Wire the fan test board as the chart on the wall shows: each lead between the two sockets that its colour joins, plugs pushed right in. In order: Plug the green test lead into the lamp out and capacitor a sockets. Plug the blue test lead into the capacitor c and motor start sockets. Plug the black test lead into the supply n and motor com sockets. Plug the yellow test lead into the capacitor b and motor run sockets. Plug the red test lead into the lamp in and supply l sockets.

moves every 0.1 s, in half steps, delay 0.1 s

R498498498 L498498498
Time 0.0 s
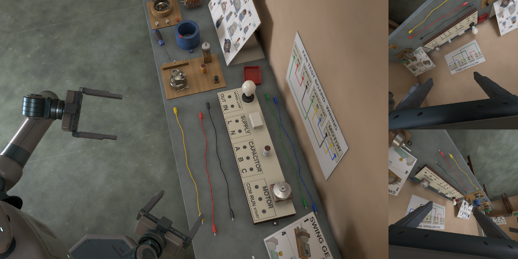C563 R468782329531565569415486550128e490783225 L416772402596528496511476596128e324822444

B502502498
B506506494
B512513488
B519519482
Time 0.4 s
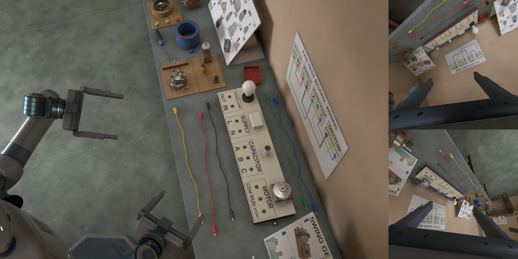C563 R469782330532565569416486552128e489783226 L418772403596528495513476596128e327822448

B525525476
B531530471
B536535466
B540539462
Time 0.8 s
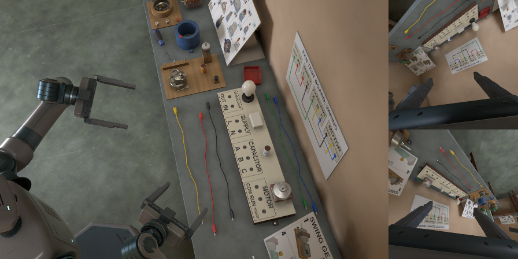C563 R473782337538565566420486559128e484783231 L429772414595528486521476595128e342822466

B544542458
B547545456
B549547454
B550548452
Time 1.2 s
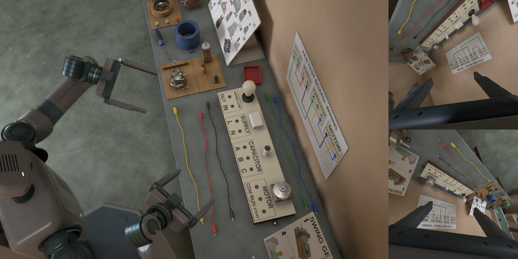C563 R480782346546565560429486569128e478783240 L447772428592528474533476591128e368822491

B551548452
B550548453
B548547454
B546544456
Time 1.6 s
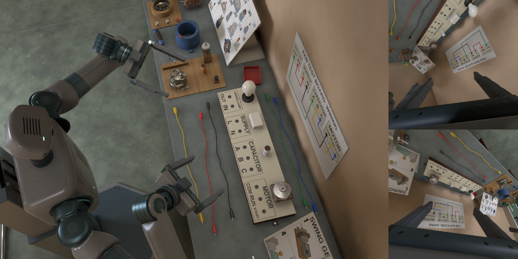C563 R490782355554565553440486579128e472783249 L468772441588528461546476586128e399822514

B543541459
B539538462
B535534466
B530529472
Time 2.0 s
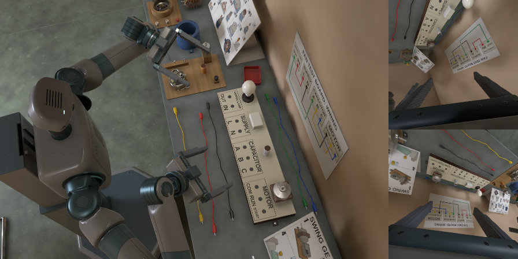C563 R498782360560565546449486585128e468783258 L487772449582528451556476580128e427822529

B524524477
B518518483
B511512489
B505505495
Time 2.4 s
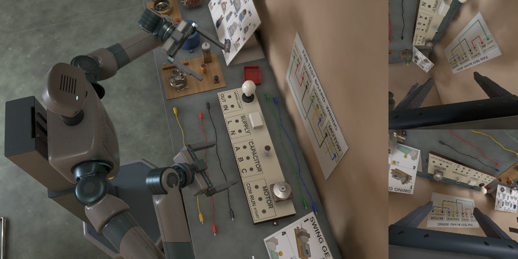C563 R502782363562565543454486588128e467783262 L496772452580528446560476576128e440822536

R495498497
hold
hold
hold
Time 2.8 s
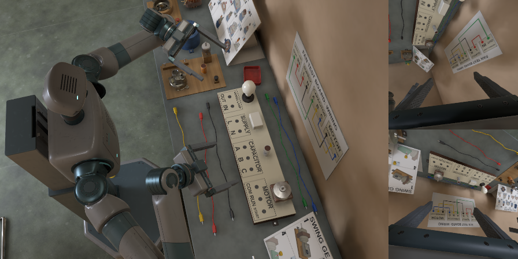C563 R502782362563565543454486588128e467783262 L496772451580528446560476576128e441822536

hold
hold
L496498501
hold
hold
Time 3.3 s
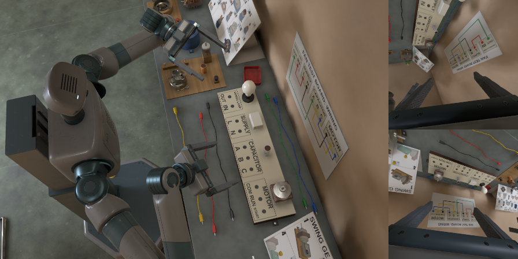C563 R502782363563565543454486588128e467783262 L496772451580528446560476576128e441822536

R495508495501496504495 L492504491501506506495
R490520488501492508491 L487512482502514514491
R486530478502488512500 L481520471503522520500
R483536471502484514497 L475524464505528526496
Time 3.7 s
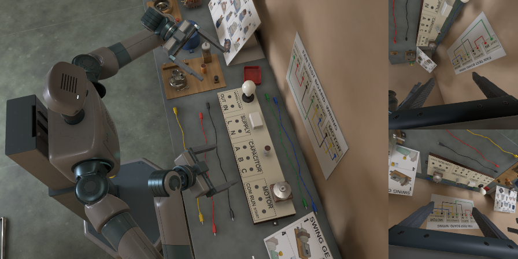C563 R501785361558567546451484586119e463785259 L495774449574534442566479572119e442821535

R482542465503482516500 L471524462503532530500
R483542462505482515496 L467524463504534532497
R484538458509484515500 L462520466502534532500
R486534456510486512496 L458516469500536533496
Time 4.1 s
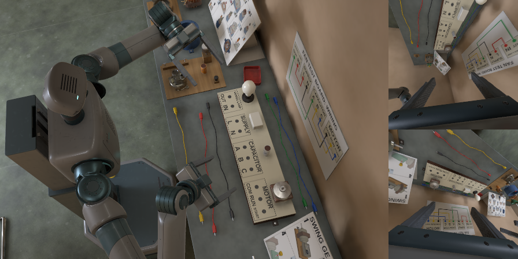C563 R499793355547571553444477580112e448789249 L490779442554547430582491557112e445818534

R490526455514488510500 L454508472498536533500
R493518459516490507497 L453502476498534535497
R498510464519492505500 L452494482496534535500
R501502469521492502496 L451488486494532536496
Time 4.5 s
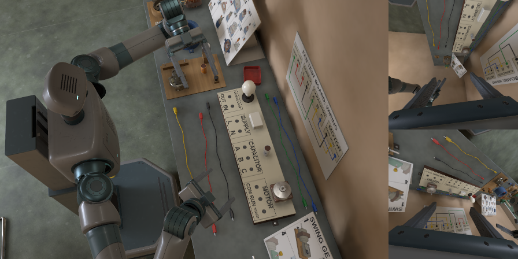C563 R498797348540568561441468574105e433787242 L483780438531554422591507541105e447817531

R507498481523494502500 L450482491492532534500
R510492490526496499496 L450472495492530534496
R514492498528496499500 L451464499490530536500
R517490503528498499497 L454456502489528539497
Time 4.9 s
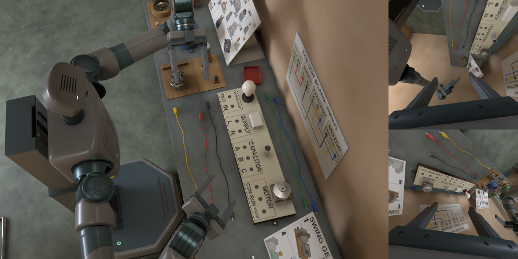C563 R499796345537557573438456565097e416781238 L474776436501553416593531521097e452814527

R520488509529500501500 L456448506487526539500e524494473
R523488514529500501496 L461440507485522539496
R524490518529502501500 L464432504480518538500
R526492522529502501497 L467426498478516538496
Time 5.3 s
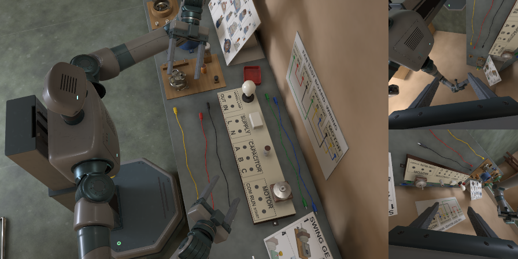C563 R503795346536546581438447558090e415780237 L468768437480545413586551506090e455813524

R527494526529502503500 L471420485474514537500
R528494530529502505496 L475416474472510535497
R530498531530502507500 L477416463468506536500
R530500533528504507496 L481414459465504535496
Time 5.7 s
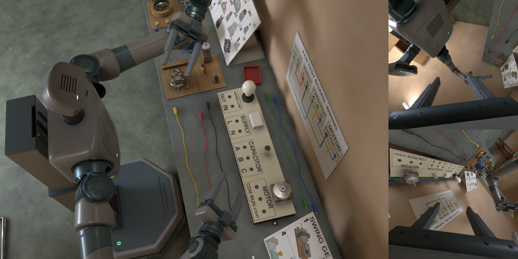C563 R509794351536530588440435547083e419783238 L463752433464523409571570490083e459813519

R531502537528504507500 L482414456464502535500
R532506541528504509497 L484414456464500535497
R532510543526504512500 L486414458464500535500
R532514543527504514496 L491416461463500533496e516536452
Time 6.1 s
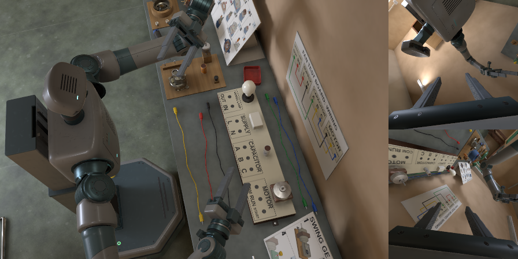C563 R515796357536517592445424536076e426788240 L461738425461496408555580474076e462817512

R532516545525506514500 L494418465463500533500e514536453
R531520547525506516496 L497420470463498533497e512538453
R531522547523506516500 L497422474464498535500e509534458
R531524547524506518497 L498426480464498535496
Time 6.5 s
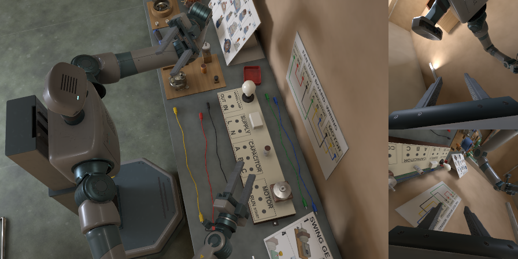C563 R521799365538507592454415525068e435796243 L461724419465470411538582457069e464822505

R536522544522508519500 L503430483464500535500
R540520542522510519496 L504434487463500533496
R543514537521512517500 L508440490464500535500
R544508533519514517497 L513448494465500535497
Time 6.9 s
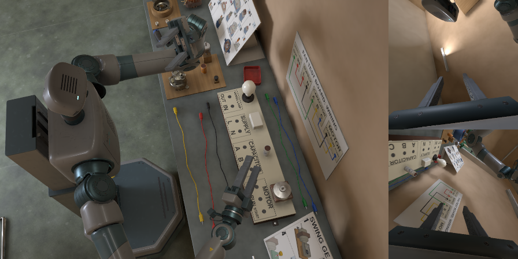C563 R528803372542499591464408515061e443805248 L462712416474446420522577441061e465827500

R548504528517516517500 L516456497465500535500
R551500525517518517496 L520466498465500535496
R555498523517520517500 L527480503468498536500
R556496520515520518496 L536492506470496538497
